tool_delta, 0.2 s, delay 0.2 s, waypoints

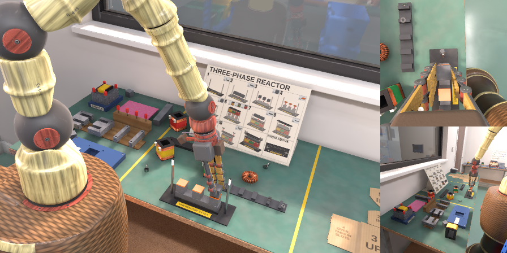R 121 776 829, 24 97 -11, -42 0 -91, 29. Base. Camera 878, 3 56 83, 100 -6 0

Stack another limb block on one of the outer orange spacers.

R499501502500500500471 B500500500
